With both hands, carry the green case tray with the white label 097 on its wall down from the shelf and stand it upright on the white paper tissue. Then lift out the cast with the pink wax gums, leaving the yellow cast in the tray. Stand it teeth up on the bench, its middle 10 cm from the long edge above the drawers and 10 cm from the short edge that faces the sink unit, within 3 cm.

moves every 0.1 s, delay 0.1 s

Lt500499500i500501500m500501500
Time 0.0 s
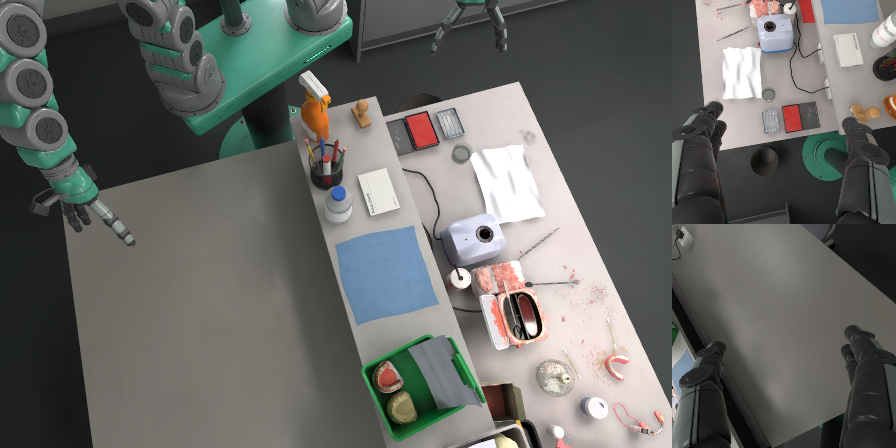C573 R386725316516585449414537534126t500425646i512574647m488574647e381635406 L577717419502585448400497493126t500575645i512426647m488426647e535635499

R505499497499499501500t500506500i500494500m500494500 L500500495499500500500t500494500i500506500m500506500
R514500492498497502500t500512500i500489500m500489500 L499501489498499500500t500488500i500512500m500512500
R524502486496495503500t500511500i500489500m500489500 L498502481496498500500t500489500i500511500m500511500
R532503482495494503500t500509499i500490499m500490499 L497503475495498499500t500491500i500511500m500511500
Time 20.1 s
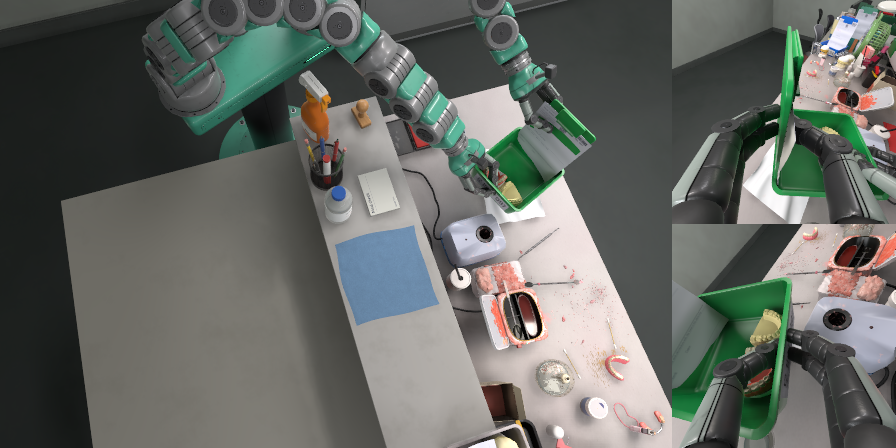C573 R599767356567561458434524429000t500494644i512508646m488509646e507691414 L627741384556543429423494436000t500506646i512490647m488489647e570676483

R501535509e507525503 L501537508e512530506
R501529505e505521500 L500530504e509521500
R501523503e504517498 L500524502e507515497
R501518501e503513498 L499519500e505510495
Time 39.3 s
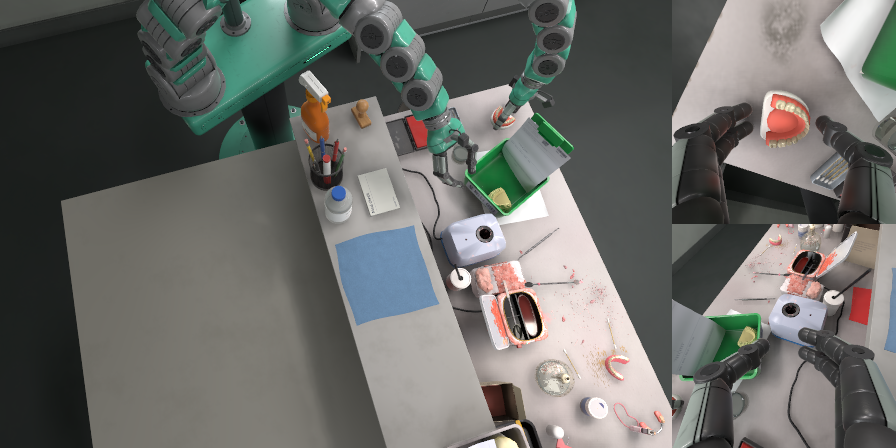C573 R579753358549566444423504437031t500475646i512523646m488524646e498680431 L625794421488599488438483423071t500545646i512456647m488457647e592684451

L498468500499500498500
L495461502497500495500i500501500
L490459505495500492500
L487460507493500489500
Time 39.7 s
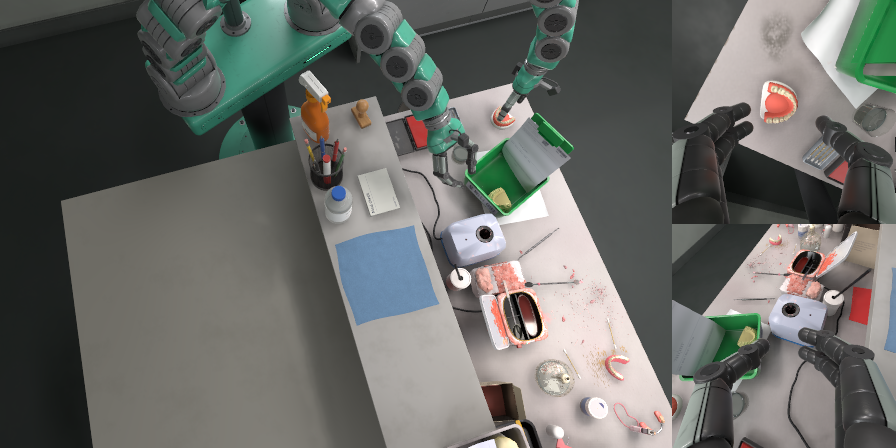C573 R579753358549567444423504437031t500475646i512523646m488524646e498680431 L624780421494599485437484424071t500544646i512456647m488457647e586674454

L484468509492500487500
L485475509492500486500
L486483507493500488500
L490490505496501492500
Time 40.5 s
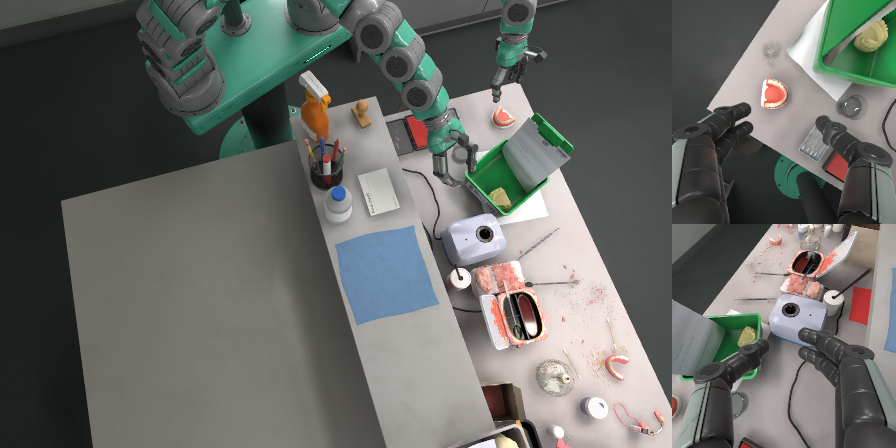C573 R579753358549566444423504437031t500475646i512523646m488524646e498680431 L616766425517594471433490426071t500544646i512456647m488457647e565656469

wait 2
L501500500
hold
L501500500
hold
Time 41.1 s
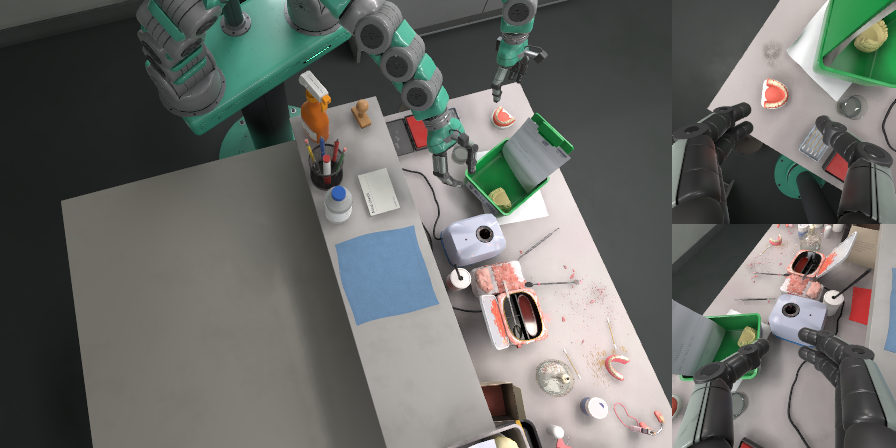C573 R579753358549566444423504437031t500475646i512523646m488524646e498680431 L616766426517594471433490426071t500544646i512456647m488457647e565656469

hold
hold
hold
hold
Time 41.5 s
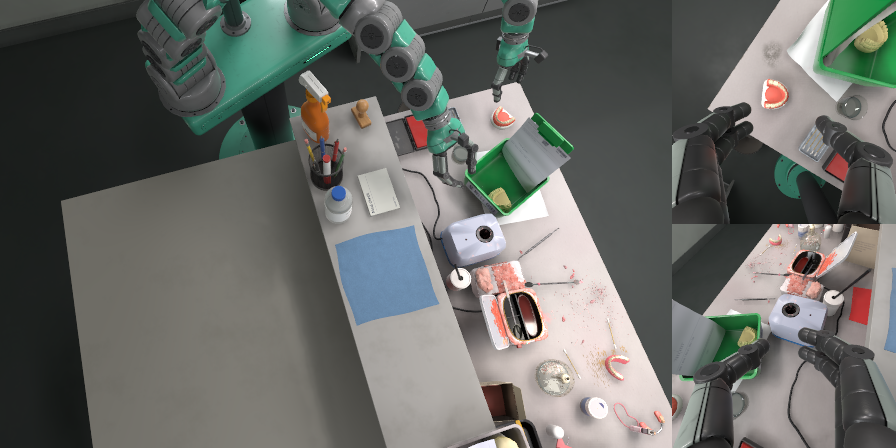C573 R579753358549566444423504437031t500475646i512523646m488524646e498680431 L616766426517594471433490426071t500544646i512456647m488457647e565656469

hold
hold
hold
hold
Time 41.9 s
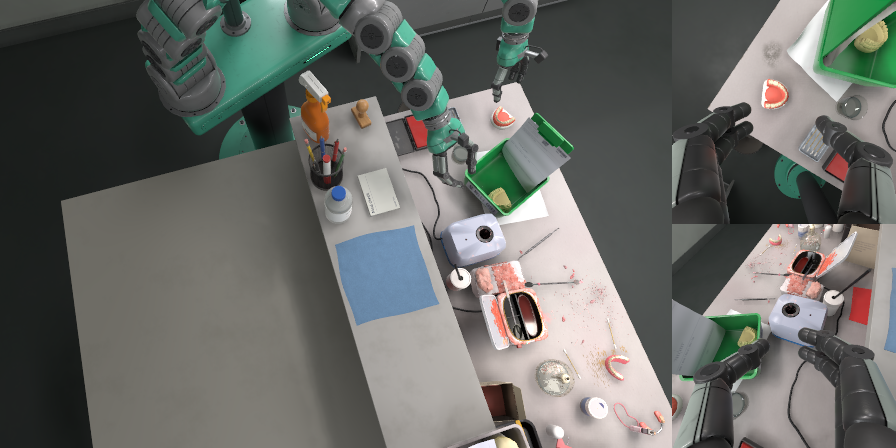C573 R579753358549566444423504437031t500475646i512523646m488524646e498680431 L616766426517594471433490426071t500544646i512456647m488457647e565656469

done
